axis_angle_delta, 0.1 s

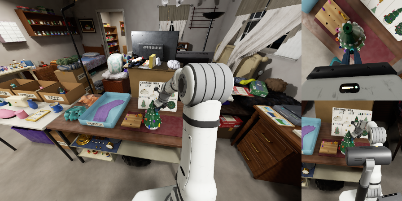R 593 2 214, 27 19 -94, 55 -84 -1, 12. Camera 11 138 715, 81 -12 -57, -14 -99 0

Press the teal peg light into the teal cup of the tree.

position: 0.1 0.0 -0.4; gripper: 0.0
